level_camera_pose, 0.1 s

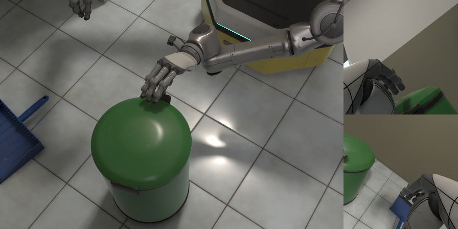R -204 769 758, 0 100 0, -57 0 -82, 104, tips 9 -10 133, 25 112 135, 7 113 135, -11 113 131. L -71 892 537, -50 46 -74, 26 89 38, 56, tips 12 -13 134, 24 -85 135, 6 -86 135, -11 -87 132. Camera 1264, -2 88 48, 100 2 0
R449692439500600500443500418104t500500500i500500500m500500500r500500500 L482723384450546426526589538056t500500500i500500500m500500500r500500500

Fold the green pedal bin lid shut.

L481723377450545426526589538054t501498500m500499500
